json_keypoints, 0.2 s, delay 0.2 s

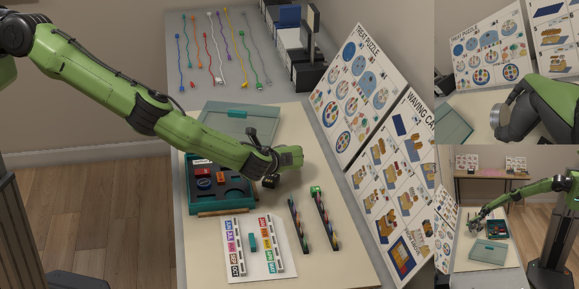R 309 -732 871, 75 33 -58, 41 -91 0, 30, tips 15 15 124, 16 76 126, 6 45 63, -10 42 56. Base. Camera -983 -1016 1789, 78 29 -55, 32 -95 -5
{"arm": {"points": [219.8, -771.3, 939.9, 299.2, -708.8, 870.4, 319.6, -754.7, 870.7], "thumb": [15.1, 15.0, 124.4], "index": [15.5, 75.6, 125.5], "middle": [6.1, 44.8, 62.8], "ring": [-9.9, 42.1, 56.1]}, "base": [0.0, 0.0, 0.000]}

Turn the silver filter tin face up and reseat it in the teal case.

{"arm": {"points": [219.8, -771.6, 930.5, 302.2, -716.0, 861.1, 316.5, -748.2, 861.3], "thumb": [18.1, 31.0, 122.4], "index": [17.2, 60.9, 122.3], "middle": [6.1, 44.9, 62.8], "ring": [-9.9, 43.1, 56.1]}, "base": [0.2, 0.0, 0.000]}
